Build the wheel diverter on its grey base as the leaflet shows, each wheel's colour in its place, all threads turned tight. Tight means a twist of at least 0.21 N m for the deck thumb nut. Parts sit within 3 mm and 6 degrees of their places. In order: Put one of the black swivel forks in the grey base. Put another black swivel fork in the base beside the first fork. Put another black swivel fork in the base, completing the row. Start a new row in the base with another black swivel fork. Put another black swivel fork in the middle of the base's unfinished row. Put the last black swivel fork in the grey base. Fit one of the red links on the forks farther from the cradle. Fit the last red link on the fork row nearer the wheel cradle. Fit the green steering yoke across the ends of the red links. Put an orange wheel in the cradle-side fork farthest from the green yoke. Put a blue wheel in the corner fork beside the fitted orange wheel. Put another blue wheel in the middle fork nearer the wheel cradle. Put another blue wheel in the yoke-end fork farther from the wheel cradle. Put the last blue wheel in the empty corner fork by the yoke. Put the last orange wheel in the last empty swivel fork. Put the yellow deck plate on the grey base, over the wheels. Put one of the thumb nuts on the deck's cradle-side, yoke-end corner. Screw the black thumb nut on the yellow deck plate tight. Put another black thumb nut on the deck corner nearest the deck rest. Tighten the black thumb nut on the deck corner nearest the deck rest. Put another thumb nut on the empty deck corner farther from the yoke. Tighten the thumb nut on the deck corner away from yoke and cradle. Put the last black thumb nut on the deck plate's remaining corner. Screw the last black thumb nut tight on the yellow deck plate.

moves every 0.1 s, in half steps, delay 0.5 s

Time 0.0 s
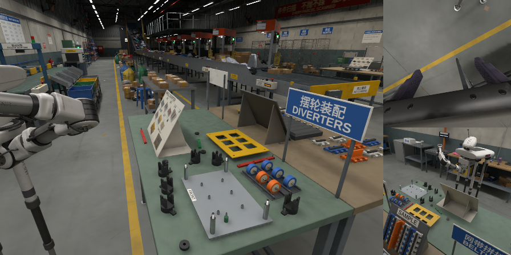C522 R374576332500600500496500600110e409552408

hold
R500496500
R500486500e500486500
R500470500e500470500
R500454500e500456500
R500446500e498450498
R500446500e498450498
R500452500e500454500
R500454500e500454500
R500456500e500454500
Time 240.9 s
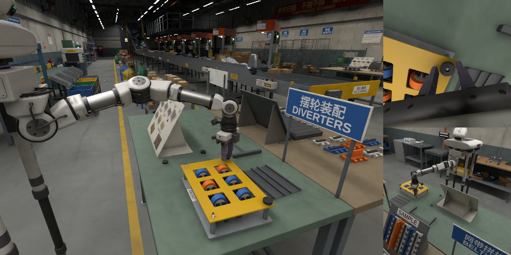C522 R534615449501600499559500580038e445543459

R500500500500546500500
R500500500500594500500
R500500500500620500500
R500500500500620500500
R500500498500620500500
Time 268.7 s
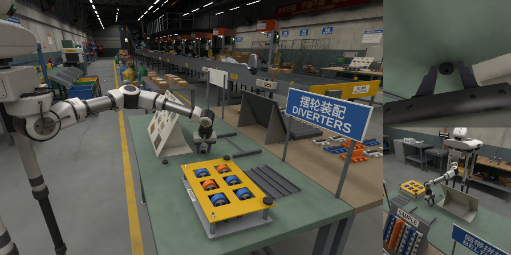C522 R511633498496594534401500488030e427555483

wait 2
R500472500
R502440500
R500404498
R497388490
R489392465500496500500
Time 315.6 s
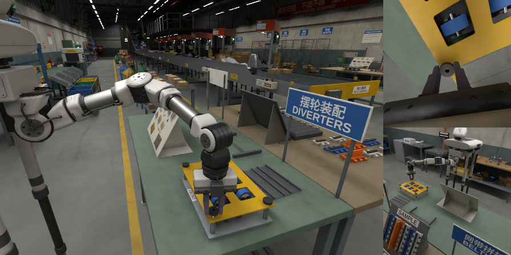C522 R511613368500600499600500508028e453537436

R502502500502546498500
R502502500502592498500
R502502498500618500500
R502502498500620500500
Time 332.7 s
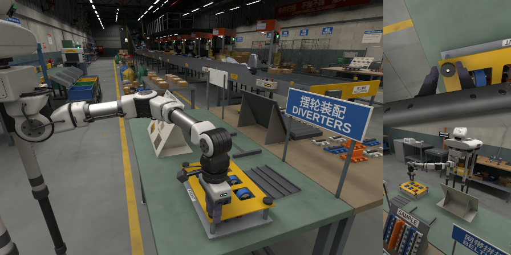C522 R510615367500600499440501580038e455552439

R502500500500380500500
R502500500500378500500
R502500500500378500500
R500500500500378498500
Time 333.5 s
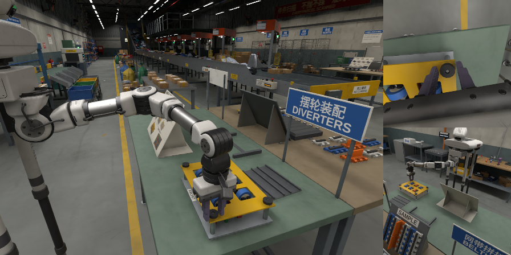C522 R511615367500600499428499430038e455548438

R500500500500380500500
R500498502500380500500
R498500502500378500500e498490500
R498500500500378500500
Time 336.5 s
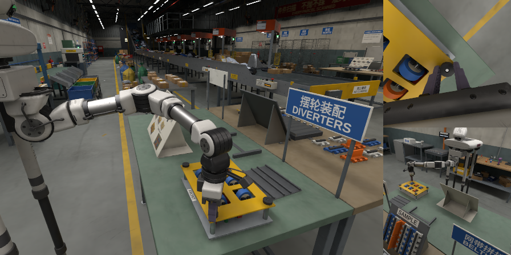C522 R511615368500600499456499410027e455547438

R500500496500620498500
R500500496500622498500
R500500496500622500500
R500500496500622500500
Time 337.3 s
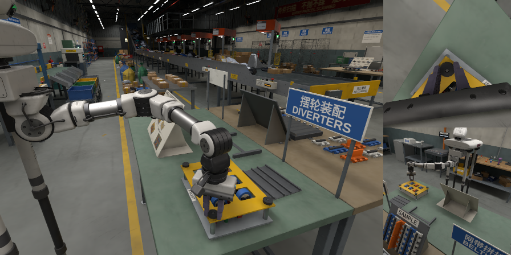C522 R511616368500600499416500555027e455551439

R498500498500622500500
R500500498500614500511
R500500498500574500500
R500500498500532500500
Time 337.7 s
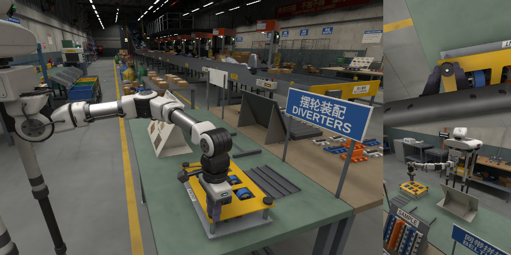C522 R511616368500600499485501599027e455553439

hold
hold
hold
R498500500500492500500
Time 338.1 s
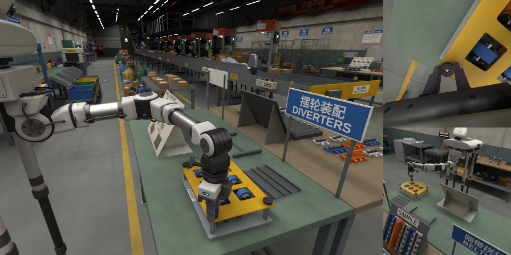C522 R511616368500600499555501583027e455554439

R498500500500456500500
R500500500500416500500
R500500500500392500500
R500500498500388500500
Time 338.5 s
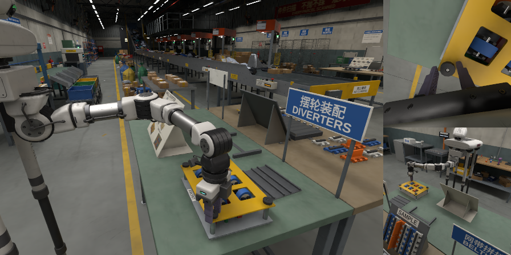C522 R511616367500600499557501582038e455554439

R500500498500388500500
R500500498500388500500
R500500500500386500500
R500500500500386500500
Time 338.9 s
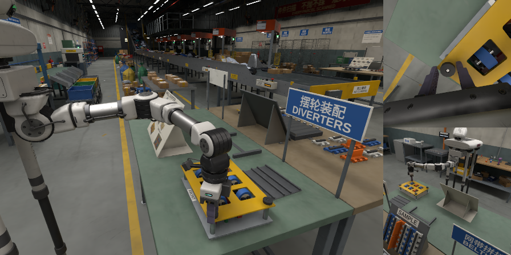C522 R510616367500600499513501599038e455553439

R502500500498388500500
R502500500498388498500
R502500500500388500500
R500500500500388500500
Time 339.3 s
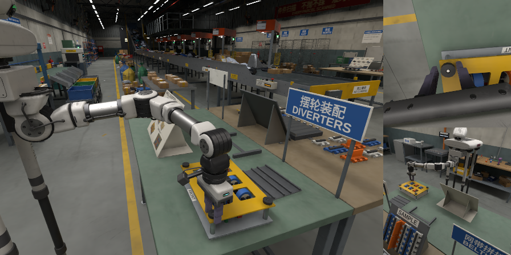C522 R510616367500600499439501579038e455552439

R500500500500388500500
R500500500500386500500
R502500500498386500500
R502500500498388500500
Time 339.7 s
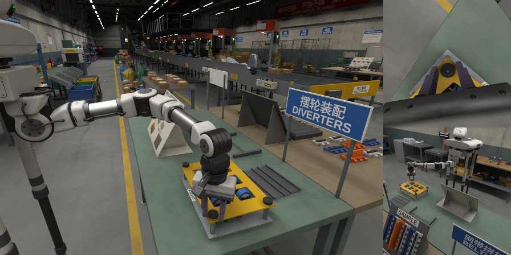C522 R511616367501600499401501513038e455550439

R500500502500388500500e500494498
R500500502500388500500
R500500500500388500500
R500498500500388500500
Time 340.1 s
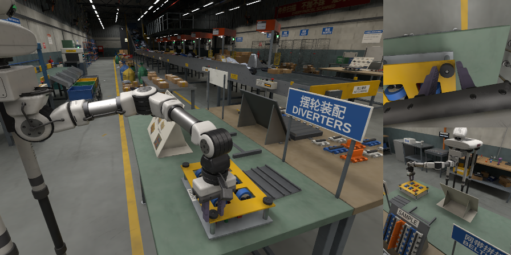C522 R511616367500600499421500439038e455548438

R500498500500388500500
R500500502500388500500
R500502502500388500500
R500500500500394500462
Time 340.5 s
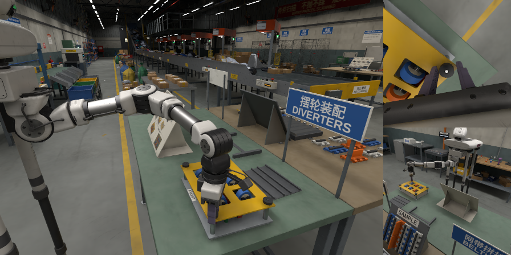C522 R511616367500600499487499401038e455546438

R500500500500430500500
hold
hold
hold
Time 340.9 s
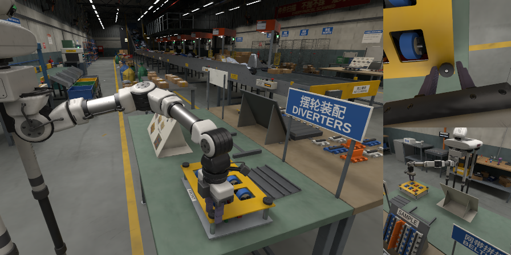C522 R511616367500600499568499427038e455544437

hold
hold
hold
R502500498500542498500
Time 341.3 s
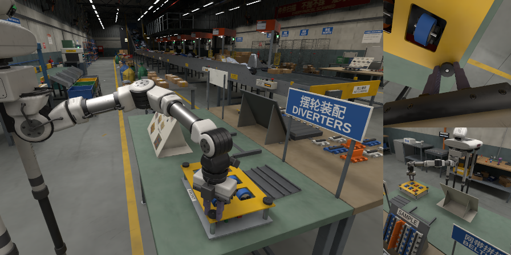C522 R511616368500600499582500443027e454542437

R502500498500584498500
R502500498500608500500
R502500498500612500500
R502500496500612500500
R502500496500612500500
R502500496500612500500
R502500496500612500500
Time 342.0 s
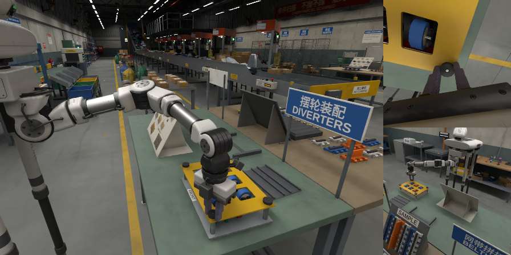C522 R511616368500600499549499413027e455544437

R502500496500610500500
R502500496500610500500
R502500496500612500500
R502500496500610500500
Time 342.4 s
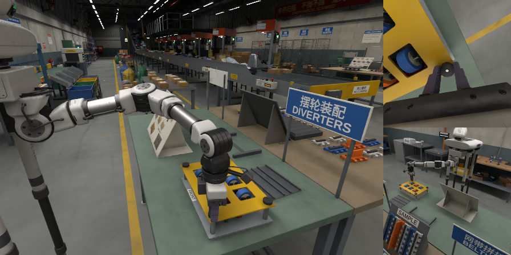C522 R511616368500600499484499401027e455547438

R500500496500592500500
R500500496500574500500
R500500496500564500500
R499500494500562500500
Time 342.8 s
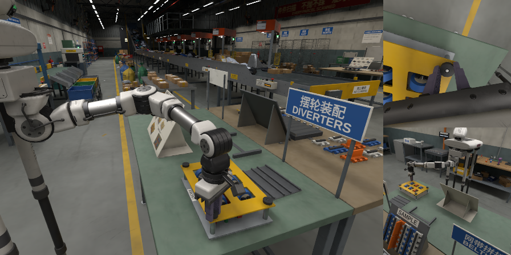C522 R511616368500600499415500447027e455549438

R499500494500560500500
R500500496500560500500
R500500496500560500500
R500500496500560500500
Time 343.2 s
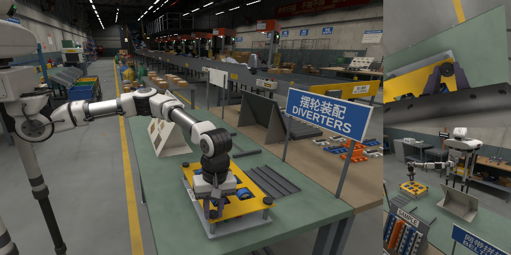C522 R511616368500600499400500494027e455550439

R500500496500562500500
R500500496500562500500
R500500496500562500500
R500500496500560500500
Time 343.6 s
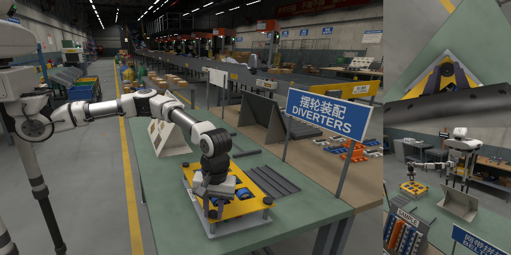C522 R511616368500600499406501534027e455551439

R500500496500560500500
R500500496500560500500
R500500496500562500500
R500500496500560500500
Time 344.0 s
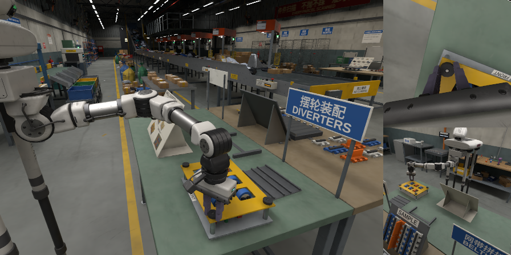C522 R511616368500600499427501568027e455552439

R500500496500548500500
R500500500500496500500
hold
hold
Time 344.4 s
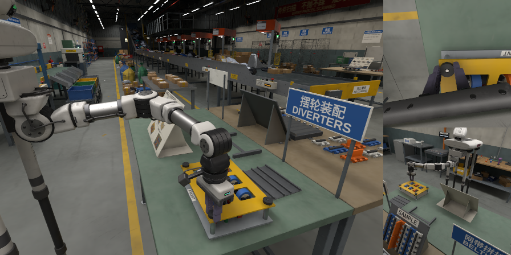C522 R511616368500600499459501591027e455553439

hold
hold
R500500500500526500500
R500500500500548500500
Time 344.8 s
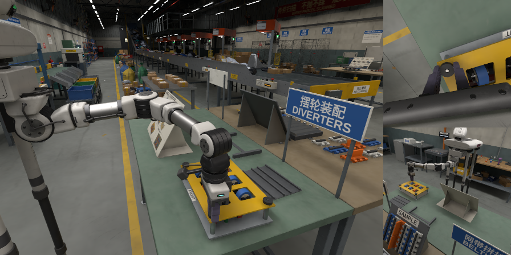C522 R511616368500600499473501596027e455553439

R500500500500544500500
hold
hold
hold
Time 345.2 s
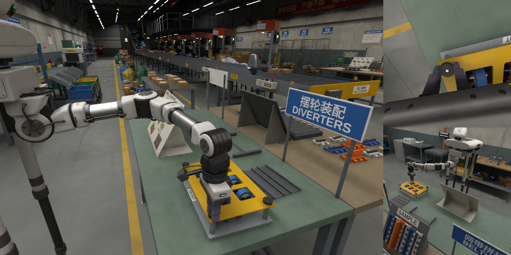C522 R511616368500600499477501597027e455553439

R500500500500504500511
hold
hold
hold
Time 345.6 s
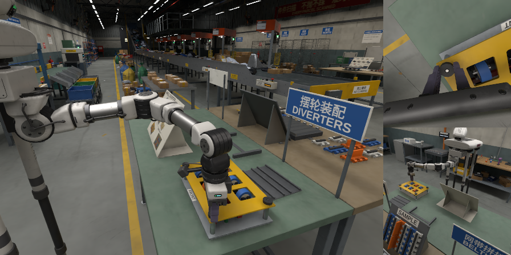C522 R511616368500600499494501600027e455553439

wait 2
R500484500
R500456500
R488422505500500500510
R469396511
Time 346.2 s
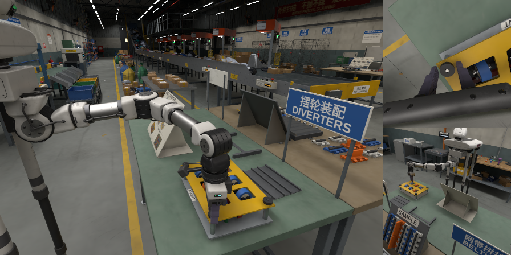C522 R511616368500600499495501600038e455553439

R446388519500500500526
R426396525
R420414528500500500532
R426430525
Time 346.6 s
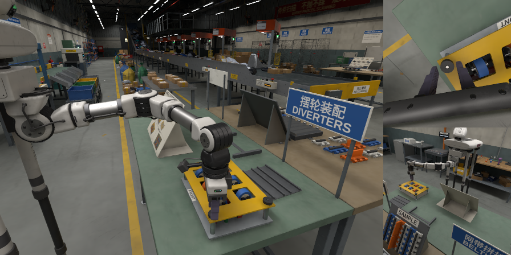C522 R510608368500600499496501600038e455549440

R442446520500500502508
R457460514
R475476508
hold
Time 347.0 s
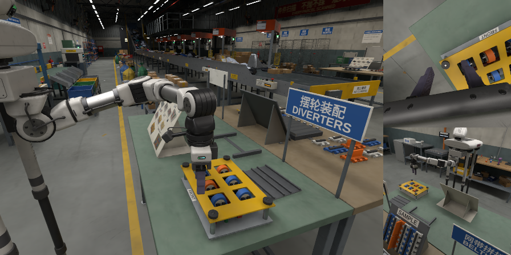C522 R497587372501600499496501600072e449538449

hold
hold
hold
hold
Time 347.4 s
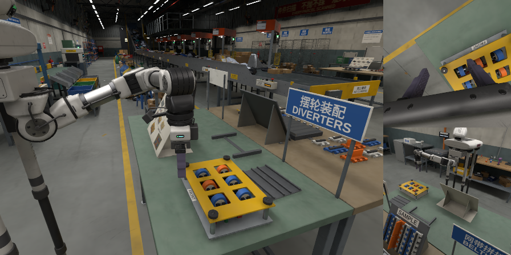C522 R487578376500600499496501600080e444533455

hold
hold
hold
hold
